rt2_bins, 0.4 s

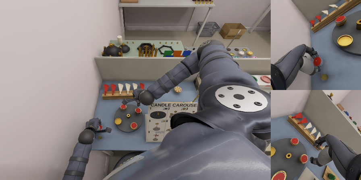R 402 -263 919, -1 2 -100, 94 -35 -2, 44, tips 15 17 124, 24 76 126, 6 76 125, -10 40 66, -22 39 60. L 434 22 806, 0 0 -100, -93 36 0, 31, tips 15 -23 124, 24 -69 126, 6 -69 125, -9 -40 61, -21 -40 55. Base. Head -35 55. Camera 108 -41 1575, 46 -33 -82, -58 -81 0

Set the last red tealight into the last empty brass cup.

0 128 128 128 128 128 128 137 128 128 128 128 128 128 128 128 128 128 128 128 128 128 128 111 73 152 128 128 99 211 128 128 128 128 128 128 128 128 128 128 128 127 128 127 126 128 128 128 128 128
